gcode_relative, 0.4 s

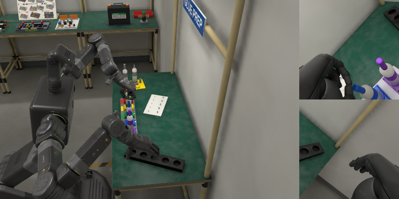R 450 -369 1024, 0 0 -100, 100 9 0, 96, tips 15 -12 123, 21 106 124, 4 106 125, -13 107 122, -28 104 102. L 416 136 941, 0 0 -100, -97 25 0, 0, tips 17 -40 105, 20 -51 107, 7 -44 68, -10 -41 60, -21 -40 54. Base. Camera 401 -1154 1898, 8 80 -60, 99 -10 0

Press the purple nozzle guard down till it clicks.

T1 G91 G1 X0.2 Y0.3 Z0.0
T2 G91 G1 X-0.1 Y-38.5 Z17.6
